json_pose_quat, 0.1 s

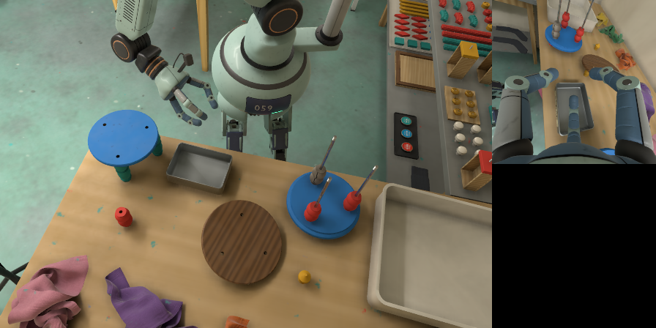R 212 -212 209, 60 67 -44, 69 -71 -14, 55, tips 0 -36 147, 31 17 147, -31 17 147. Base. Camera 828 -226 962, -51 12 -85, 13 99 6
{"arm": {"position": [0.212, -0.212, 0.209], "rotation": [0.252, -0.799, -0.287, -0.465], "gripper": 0.055, "thumb": [0.000, -0.036, 0.147], "index": [0.031, 0.017, 0.147], "middle": [-0.031, 0.017, 0.147]}, "base": [0.000, 0.000, 0.000]}

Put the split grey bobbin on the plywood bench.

{"arm": {"position": [0.231, -0.187, 0.212], "rotation": [0.225, -0.754, -0.420, -0.453], "thumb": [0.000, -0.036, 0.146]}}
